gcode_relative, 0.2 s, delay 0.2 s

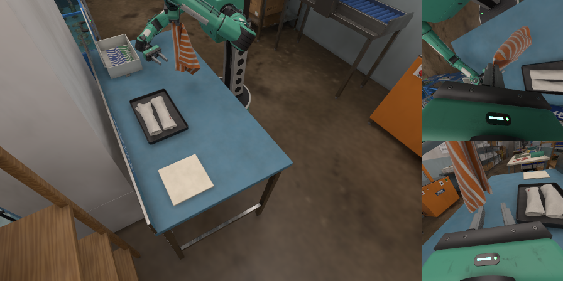R 549 205 151, -31 94 -14, 95 31 0, 38. L 462 315 409, -23 -41 -88, 45 75 -48, 3. Base. Camera 865 1415 967, -28 -53 -80, -88 48 -1

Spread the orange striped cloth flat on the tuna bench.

T1 G91 G1 X2.0 Y17.2 Z0.9 A0.0 B0.1 C4.4 S34.6
T2 G91 G1 X0.0 Y0.0 Z0.0 A0.0 B0.0 C0.0 S5.4
